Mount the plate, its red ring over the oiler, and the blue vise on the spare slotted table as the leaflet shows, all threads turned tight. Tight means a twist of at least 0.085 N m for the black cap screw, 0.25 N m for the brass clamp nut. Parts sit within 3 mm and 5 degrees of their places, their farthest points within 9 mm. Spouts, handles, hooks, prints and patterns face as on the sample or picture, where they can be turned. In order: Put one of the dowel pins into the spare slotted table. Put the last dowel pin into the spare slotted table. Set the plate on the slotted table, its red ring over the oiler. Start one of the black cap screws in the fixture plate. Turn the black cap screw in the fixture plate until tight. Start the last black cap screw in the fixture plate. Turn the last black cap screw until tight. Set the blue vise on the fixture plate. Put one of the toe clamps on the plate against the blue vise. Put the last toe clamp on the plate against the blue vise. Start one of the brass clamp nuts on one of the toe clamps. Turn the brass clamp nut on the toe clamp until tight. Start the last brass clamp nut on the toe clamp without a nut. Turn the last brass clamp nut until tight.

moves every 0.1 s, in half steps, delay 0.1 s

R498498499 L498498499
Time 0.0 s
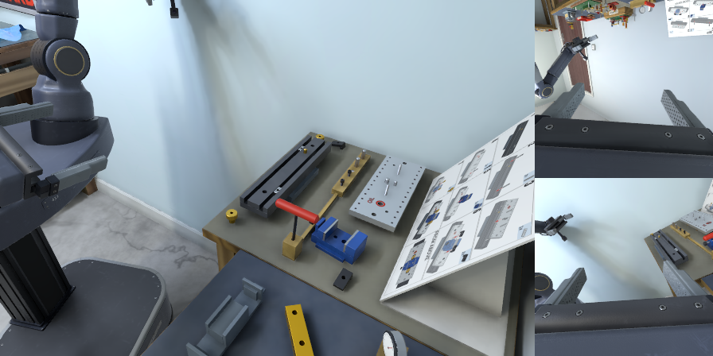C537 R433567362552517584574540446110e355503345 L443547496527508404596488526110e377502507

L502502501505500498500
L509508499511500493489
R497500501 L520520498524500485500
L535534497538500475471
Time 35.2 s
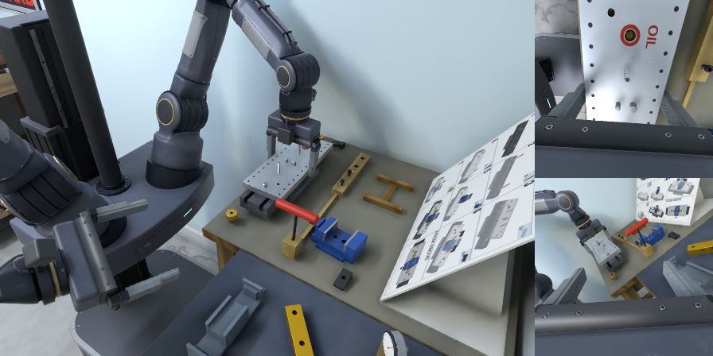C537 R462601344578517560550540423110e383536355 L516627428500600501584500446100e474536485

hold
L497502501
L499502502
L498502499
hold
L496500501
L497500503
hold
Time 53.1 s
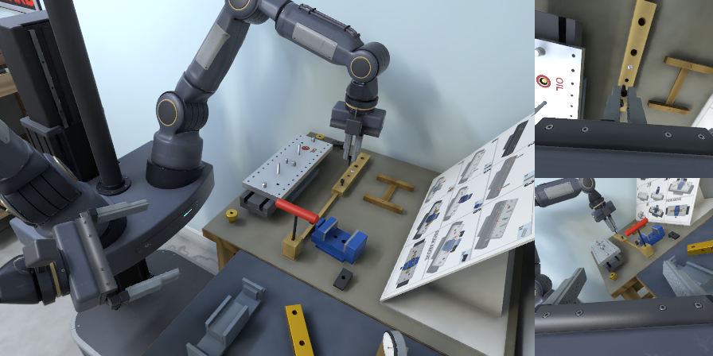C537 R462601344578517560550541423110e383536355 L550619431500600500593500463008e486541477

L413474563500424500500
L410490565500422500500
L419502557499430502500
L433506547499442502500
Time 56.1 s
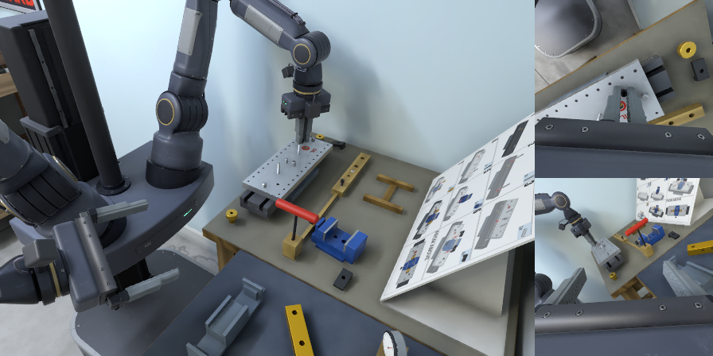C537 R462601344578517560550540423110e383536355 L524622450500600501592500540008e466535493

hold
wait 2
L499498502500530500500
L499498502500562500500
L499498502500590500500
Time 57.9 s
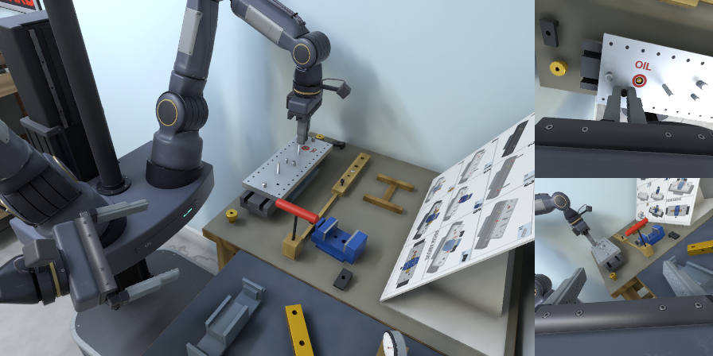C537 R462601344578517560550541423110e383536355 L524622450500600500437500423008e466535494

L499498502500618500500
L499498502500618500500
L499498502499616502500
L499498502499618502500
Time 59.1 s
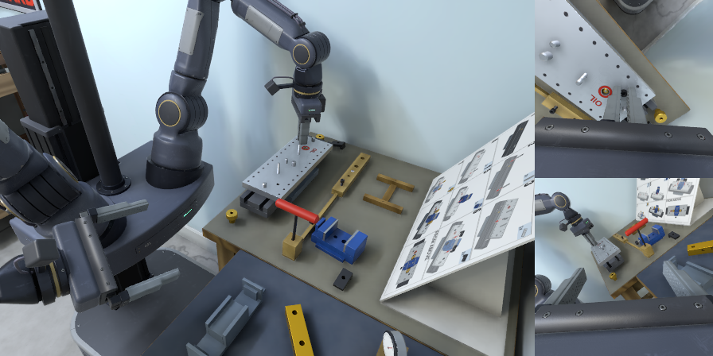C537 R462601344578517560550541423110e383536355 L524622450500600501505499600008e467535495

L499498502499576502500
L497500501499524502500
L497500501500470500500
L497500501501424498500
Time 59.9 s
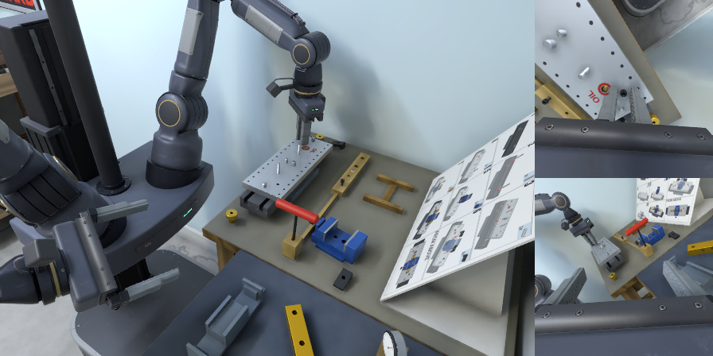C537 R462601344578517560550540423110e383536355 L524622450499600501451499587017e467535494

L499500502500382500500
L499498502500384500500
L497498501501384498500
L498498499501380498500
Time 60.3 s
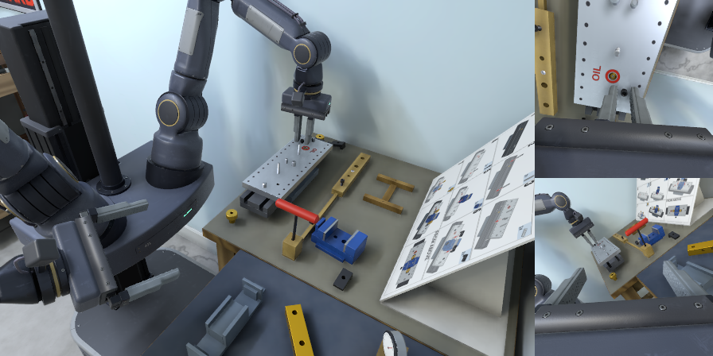C537 R462601344578517560550540423110e383536355 L525622450500600500403500522017e467535494

L497500501500382500500
L499500502500382500500
L499500502500382500500
L497498501500384500500
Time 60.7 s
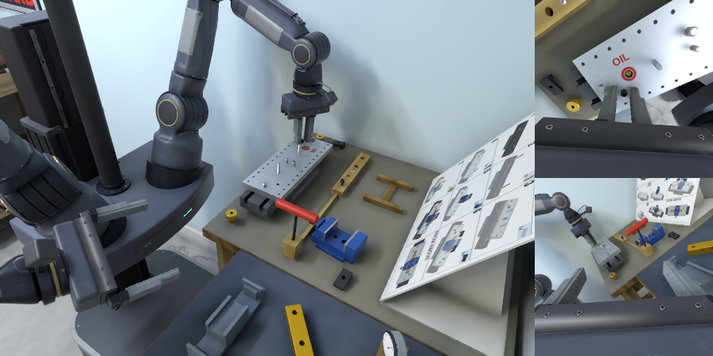C537 R462601344578517560550540423110e383536355 L525622450500600500418500442017e466535494

L497498501500382500500
L498498499500380500500
L499500502500384500500
L499498502500382500500
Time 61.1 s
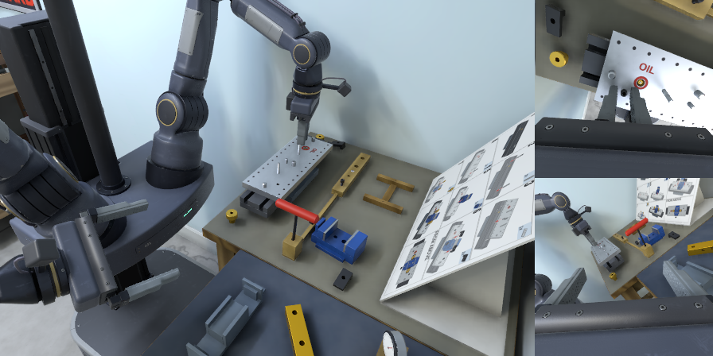C537 R462601344578517560550540423110e383536355 L524622450499600500478500403017e466535494

L497498501500380500500
L497498501501380498500
L497500501501382498500
L500500500500384500500
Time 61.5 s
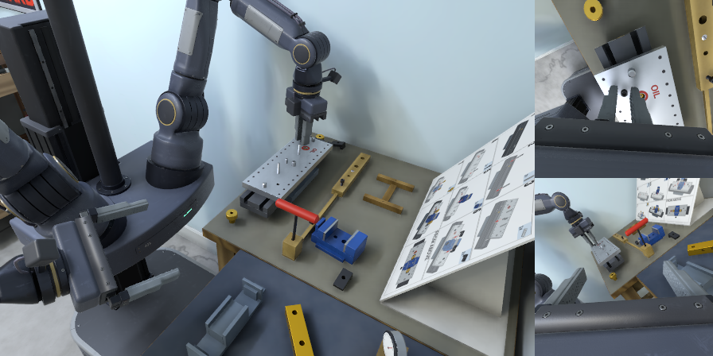C537 R462601344578517560550540423110e383536355 L524622450500600500566500425017e466535493

L499500502500382500500
L499498502500382500500
L497498501500380500500
L497498501500380500500
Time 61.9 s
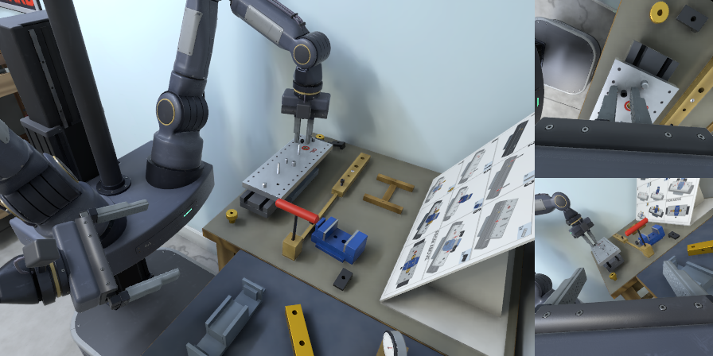C537 R462601344578517560550540423110e383536355 L524622450499600500600501500017e466535493

L497500501501388498483
L499500502501406498500
L500498500500430500500
L500498500500462500500
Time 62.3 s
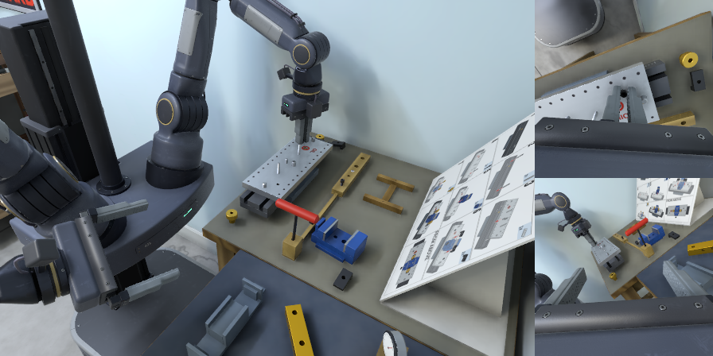C537 R462601344578517560550540423110e383536355 L524622450500600500579500561008e466534493

hold
hold
hold
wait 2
L500498500500524500500
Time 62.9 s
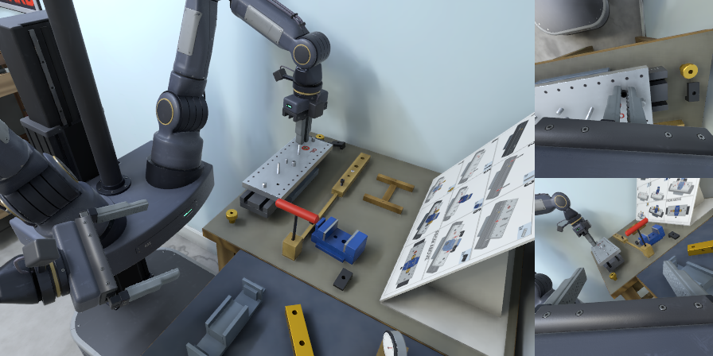C537 R462601344578517560550540423110e383536355 L524622450499600501575500567008e466534493

L500498500500550500500
L500498500498582499500
L500498500498604499500
L500498500498616499500
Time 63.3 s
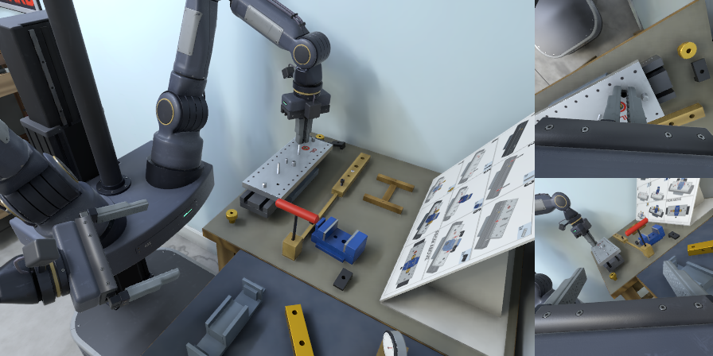C537 R462601344578517560550540423110e383536355 L524622450500600501598500521008e466534493

L500498500500620500500
L498498499500620500500
L498498499499618502500
L498498499499620502500
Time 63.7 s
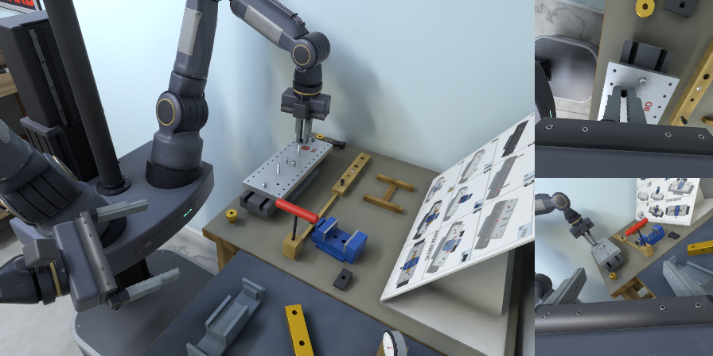C537 R462601344578517560550540423110e383536355 L525622450500600501581501441008e466535493

L497498501497618501500
L497498501497620501500
L497498501500620500500
L497498501500616500500
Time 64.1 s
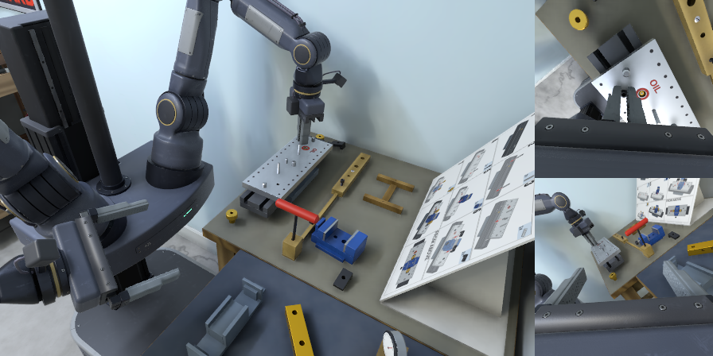C537 R462601344578517560550541423110e383536355 L525622450500600500509500400008e466535493

L497498501500616500500
L497498501500616500500
L497498501500620500500
L497498501500620500500
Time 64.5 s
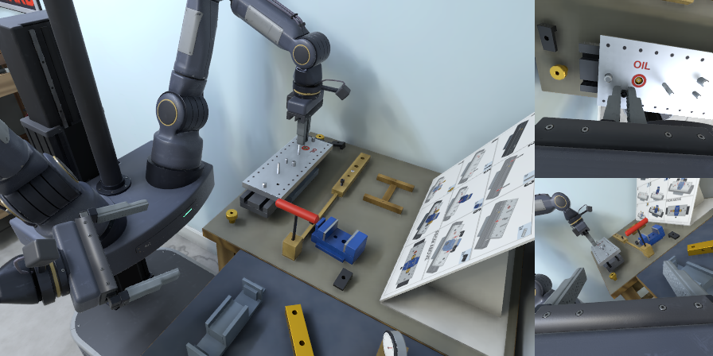C537 R462601344578517560550541423110e383536355 L525622450500600500433500426008e466535494

L497498501499618502500
L497498501499616502500
L499498502500616500500
L499498502500620500500
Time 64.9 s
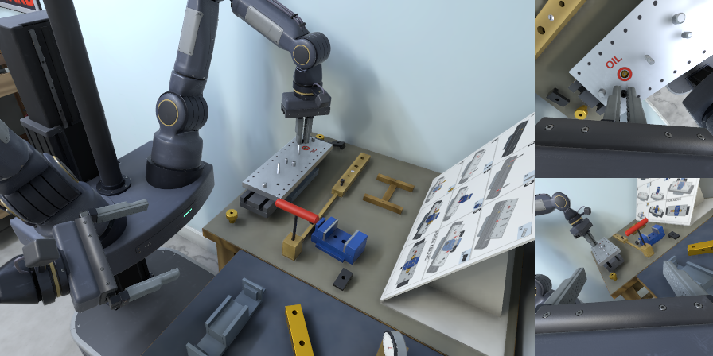C537 R462601344578517560550540423110e383536355 L524622450500600500400500499008e467535494

L499498502500620500500
L499498502500616500500
L499498502500616500500
L499498502500620500500
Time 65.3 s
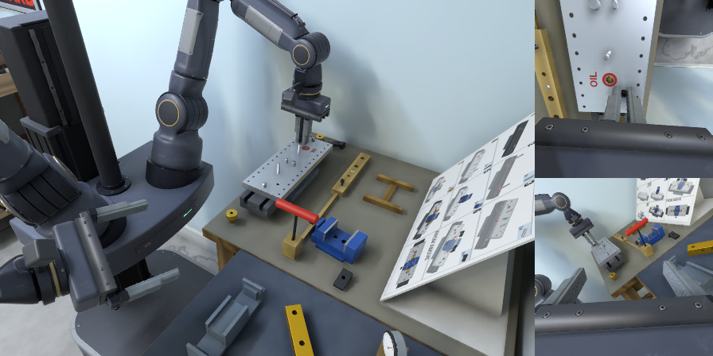C537 R462601344578517560550540423110e383536355 L524622450500600500434500575008e467535494

L499498502500616500500
L499498502500618500500
L499498502500614500510
L499498502500594500509
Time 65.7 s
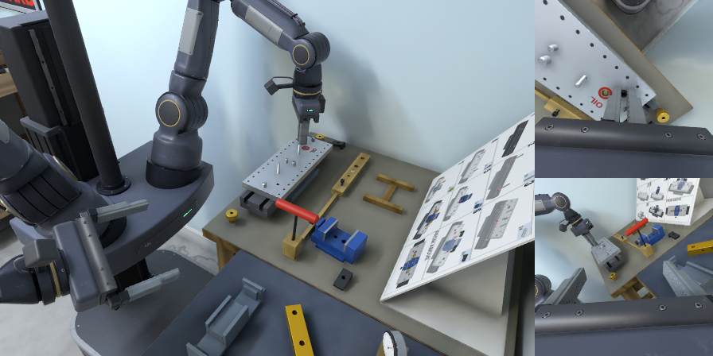C537 R462601344578517560550541423110e383536355 L524622450500600500509500600008e467535495

L499498502500568500500
L499498502500516500500
L497498501500466500500
L497498501500422500500
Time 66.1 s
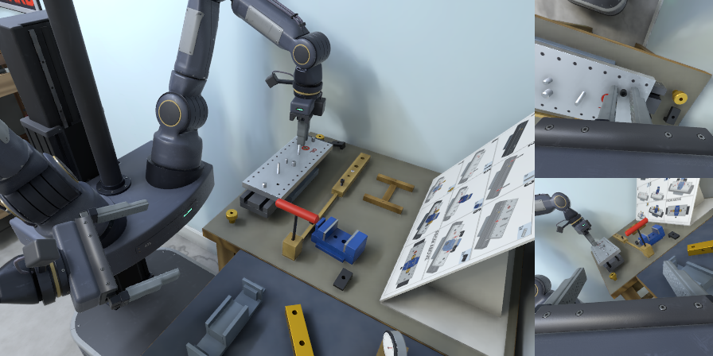C537 R462601344578517560550541423110e383536355 L525622450500600500526500597017e467535495

L497500501500396500500
L500500500500384500500
L500500500500384500500
L497498501500382500500
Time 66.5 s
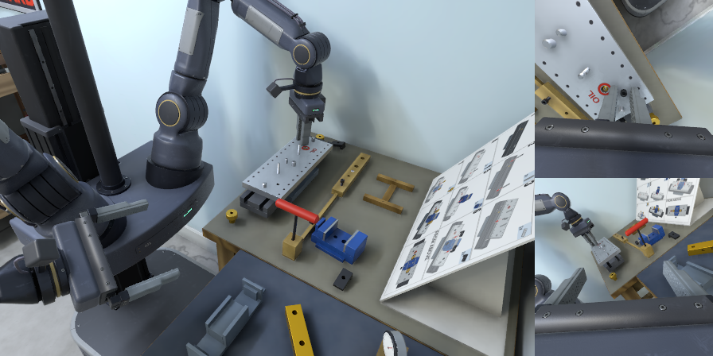C537 R462601344578517560550541423110e383536355 L525622450500600500452500588017e467535494

L497498501500380500500
L497498501500384500500
L500500500500380500500
L499500502502380501500
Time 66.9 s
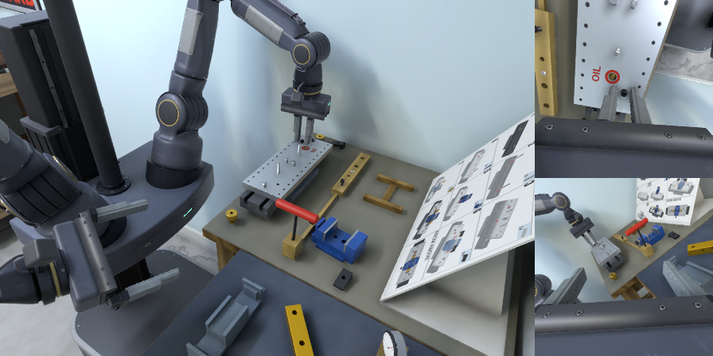C537 R462601344578517560550540423110e383536355 L525622450500600500402500522017e467535494

L499500502502382501500
L497498501500380500500
L497498501501384498500
L497498501500380500500
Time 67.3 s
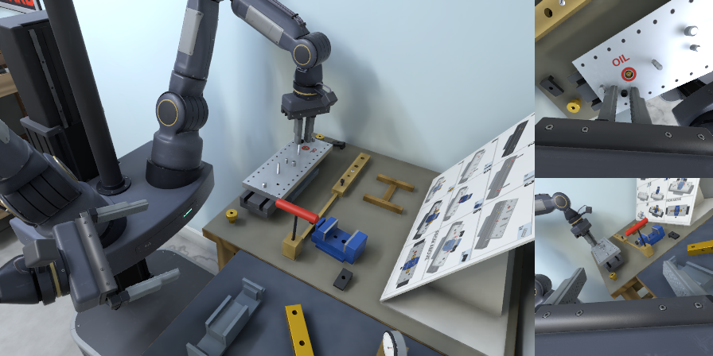C537 R462601344578517560550540423110e383536355 L525622450500600500418500442017e466535494

L498498499500382500500
L499500502500382500500
L499500502500384500500
L497498501500384500500
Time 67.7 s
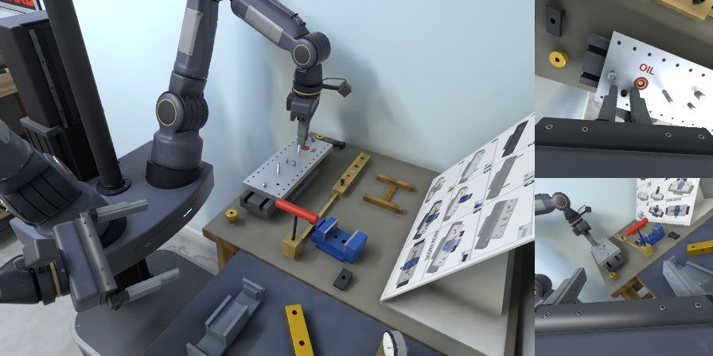C537 R462601344578517560550540423110e383536355 L525622450499600500489500401017e466535493

L497498501500384500500
L497498501501382498500
L499500502501382498500
L499500502500382500500
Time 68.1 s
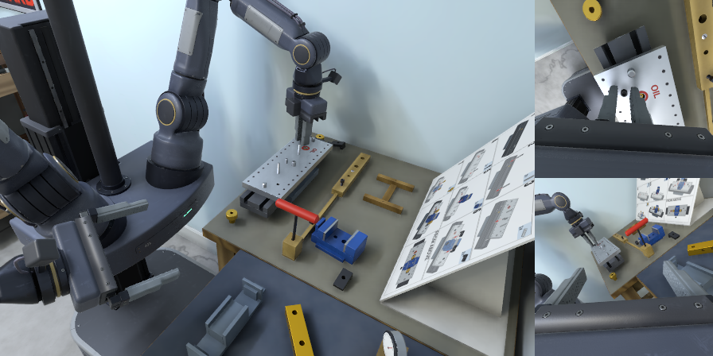C537 R462601344578517560550540423110e383536355 L524622450500600500565500424017e466535493

L500498500500380500500
L498498499500384500500
L497498501500382500500
L497500501500382500500
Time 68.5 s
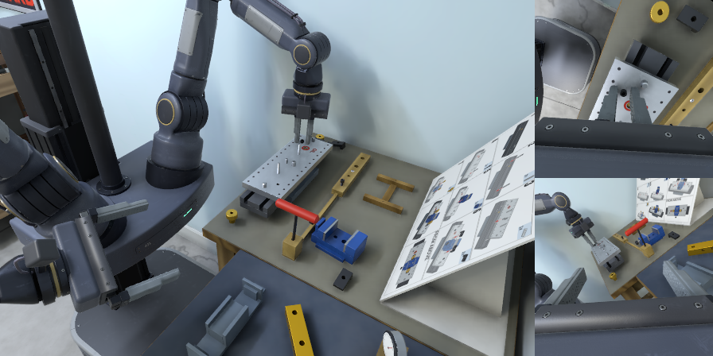C537 R462601344578517560550540423110e383536355 L524622450499600500600501499017e466534493

L499500502500386500483
L499500502501406498500
L499498502501430498500
L499498502500462500500
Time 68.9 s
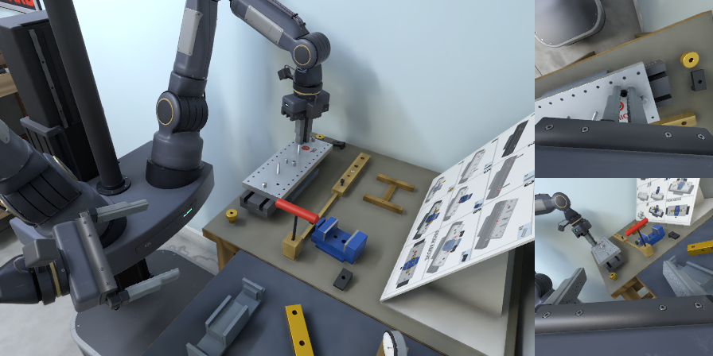C537 R462601344578517560550540423110e383536355 L524622450500600500579500561008e466534492

hold
L499498502500498500500
hold
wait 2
L499498502500524500500
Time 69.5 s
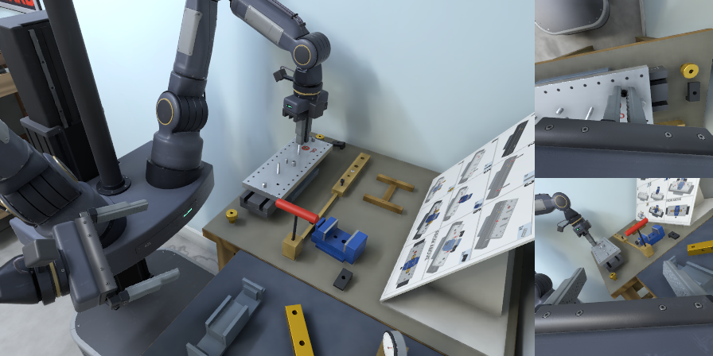C537 R462601344578517560550540423110e383536355 L524622450499600500575500566008e466534492

L499498502500550500500
L499498502500580500500
L499498502500604500500
L499498502500614500500
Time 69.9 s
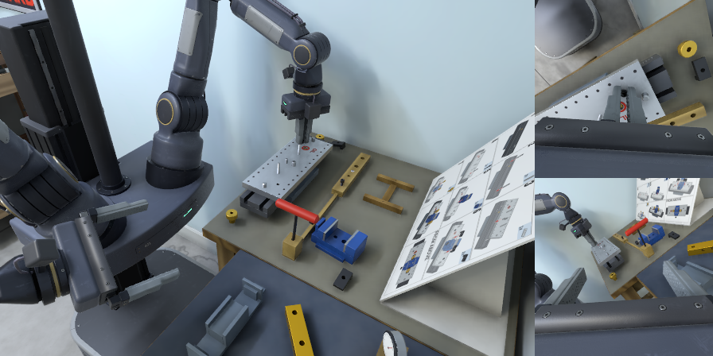C537 R462601344578517560550540423110e383536355 L524622450499600501598500521008e466534493

L499498502500618500500
L499498502500616500500
L499498502500620500500
L499498502499618502500
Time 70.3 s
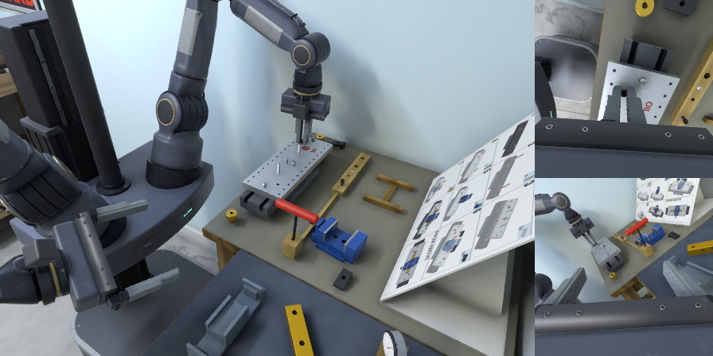C537 R462601344578517560550541423110e383536355 L524622450500600501581500441008e466535493

L499498502499618502500
L499498502500616500500
L499498502500618500500
L499498502500618500500
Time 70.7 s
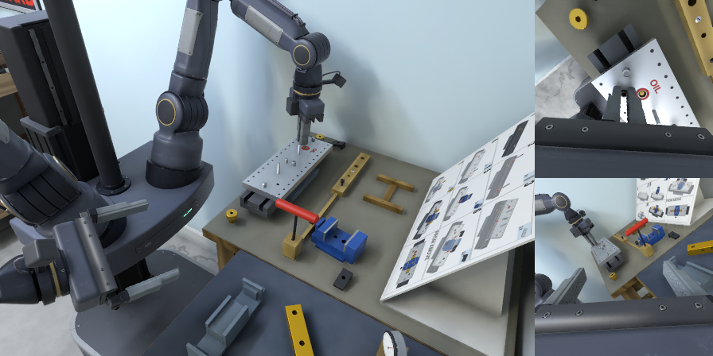C537 R462601344578517560550541423110e383536355 L524622450500600501511501401008e466535493

L499498502500620500500
L499498502500620500500
L499498502499616502500
L499498502499618502500
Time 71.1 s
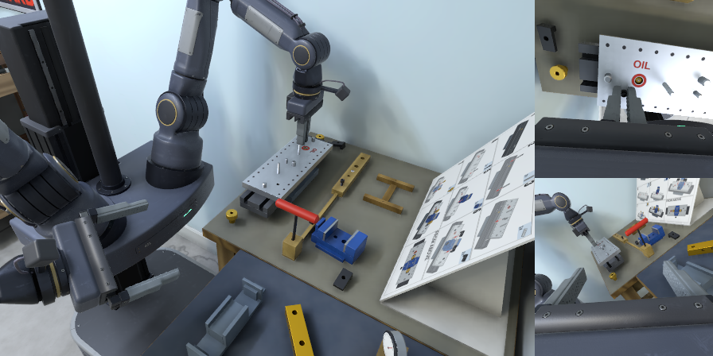C537 R462601344578517560550541423110e383536355 L524622450500600501433500426008e467535493

L499498502497618501500
L499498502498618499500
L499498502498618499500
L499498502500618500500
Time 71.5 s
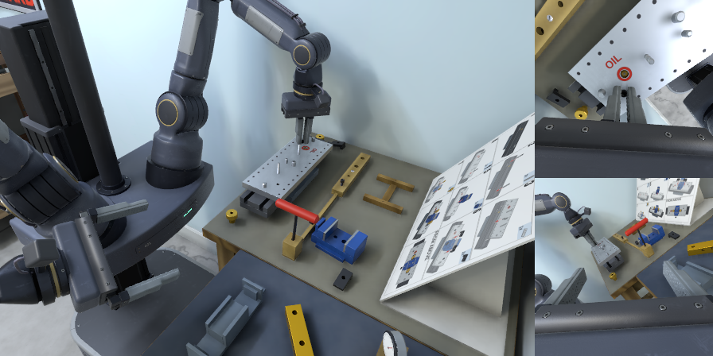C537 R462601344578517560550541423110e383536355 L524623450499600500401499489008e467535494

L499498502500620500500
L499498502500618500500
L499498502500620500500
L499498502500620500500
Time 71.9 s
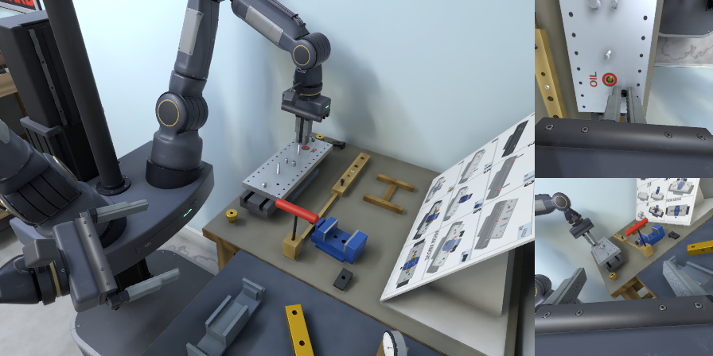C537 R462601344578517560550541423110e383536355 L524623450499600501426499567008e467535494

L499498502500616500500
L499498502500616500500
L499498502500614500510
L499498502500594500509
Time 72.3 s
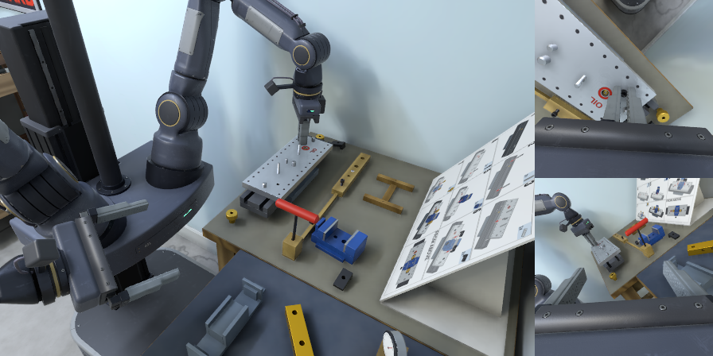C537 R462601344578517560550541423110e383536355 L524623450500600501509499600008e467535494

L499498502500566500500
L499498502500516500500
L497498501500466500500
L497498501498422499500
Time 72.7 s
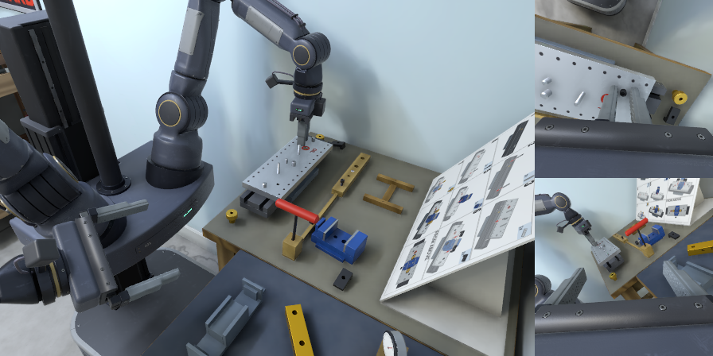C537 R462601344578517560550541423110e383536355 L525622450500600501526499596017e467535494

L497498501498396499500
L497500501500386500500
L497500501500384500500
L498500499500380500500
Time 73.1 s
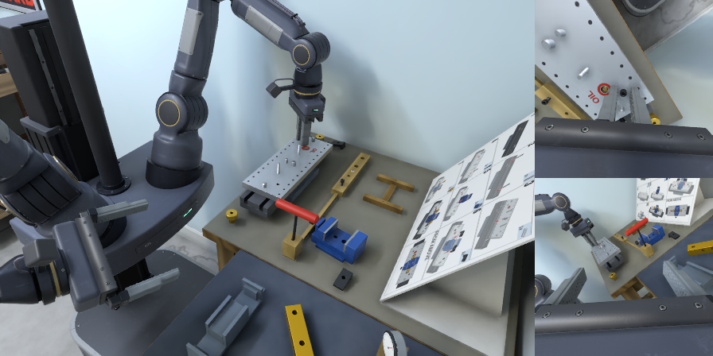C537 R462601344578517560550541423110e383536355 L524623450500600500452500588017e467535494

L499498502500380500500
L499498502500384500500
L497498501500380500500
L497500501500382500500
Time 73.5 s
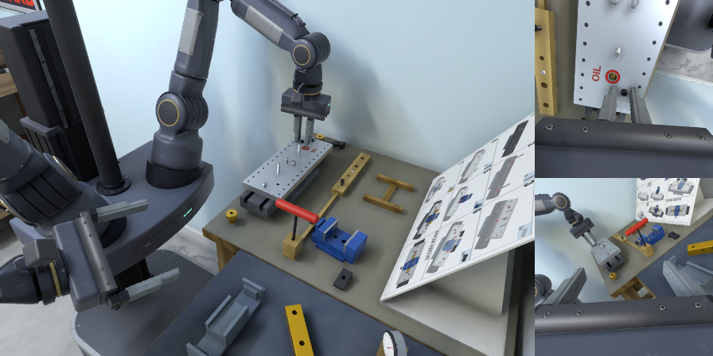C537 R462601344578517560550540423110e383536355 L525622450500600500402500521017e466535494

L497500501500384500500
L498498499500382500500
L499498502500380500500
L499498502500380500500
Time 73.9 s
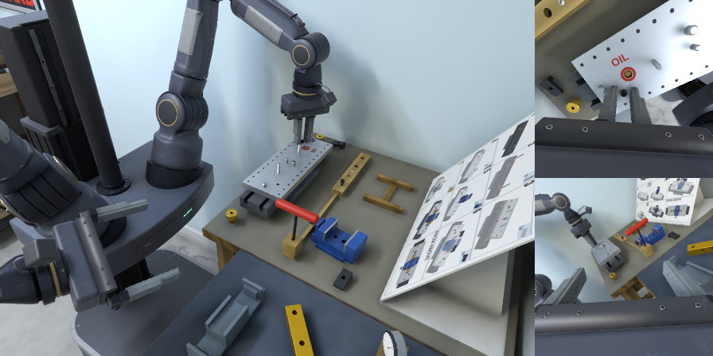C537 R462601344578517560550540423110e383536355 L524622450500600500418500443017e466535494

L499500502500380500500
L498500499500384500500
L498498499500382500500
L497498501500382500500
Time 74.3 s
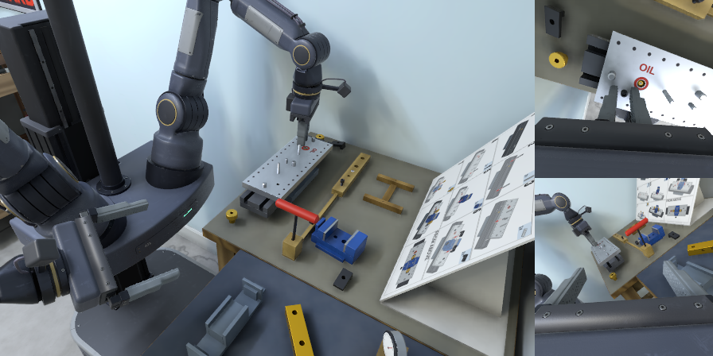C537 R462601344578517560550540423110e383536355 L524622450500600500489500401017e466535493

L499498502500382500500
L499500502500380500500
L499500502500382500500
L497498501500384500500
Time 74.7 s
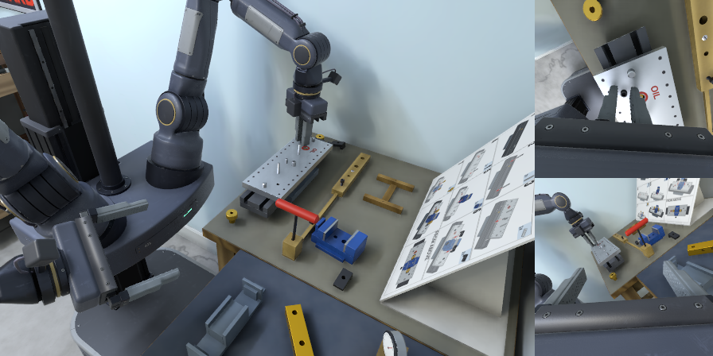C537 R462601344578517560550541423110e383536355 L525623450499600500566500425017e466535493

L498498499500380500500
L499498502500384500500
L499500502501384498500
L497498501501384498500
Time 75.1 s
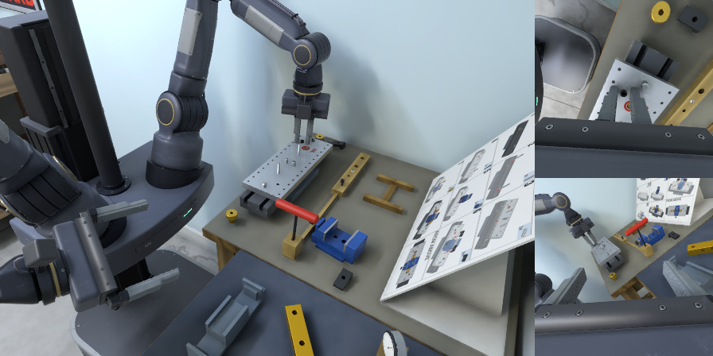C537 R462601344578517560550540423110e383536355 L525622450500600500600500499017e466534493

L497498501500386500483
L499498502500404500500
L499500502500428500500
L498500499500462500500
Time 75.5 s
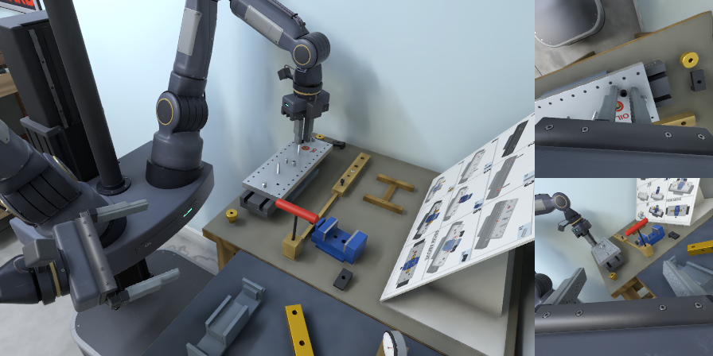C537 R462601344578517560550540423110e383536355 L525622450500600500578500562016e466534492

hold
L499498502500498500500
hold
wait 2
L499498502500524500500
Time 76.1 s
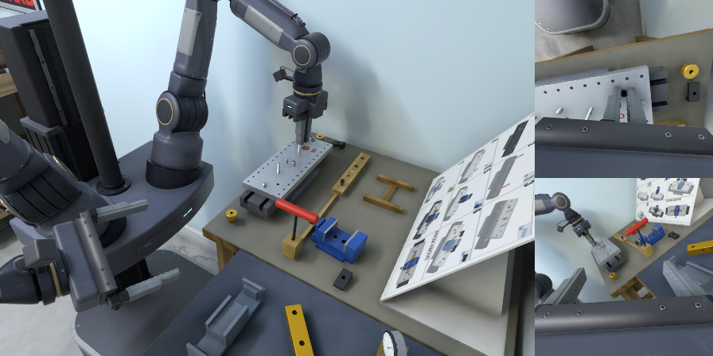C537 R462601344578517560550541423110e383536355 L524622450499600500575500567008e466534492

L499498502500550500500
L499500502500582500500
L499500502500604500500
L499500502500616500500
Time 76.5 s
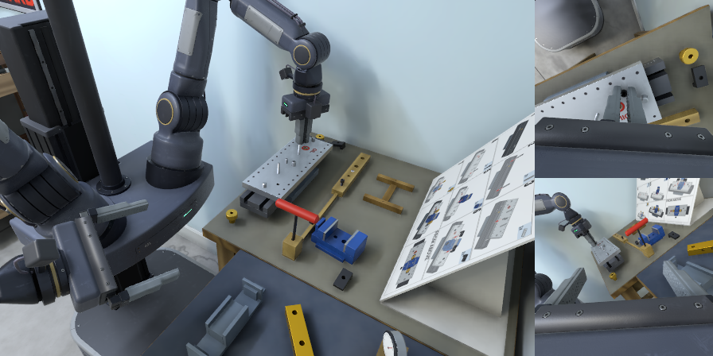C537 R462601344578517560550541423110e383536355 L524622450500600500595500530008e466534493

L499500502500616500500
L497500501500620500500
L497500501499616502500
L497500501499616502500
